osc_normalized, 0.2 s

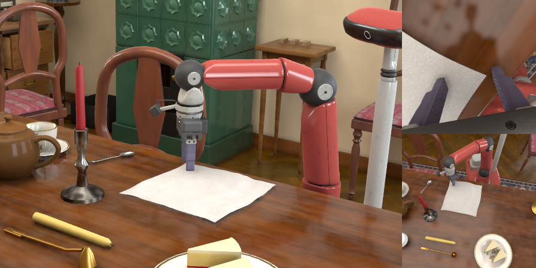R 238 -339 13, 2 0 -100, -93 -37 -2, 60. Camera 1806 -10 607, -93 -18 -31, -20 98 3

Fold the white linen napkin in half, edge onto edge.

[0.033, 0.016, -0.004, 0.001, -0.005, 0.000, 0.15]
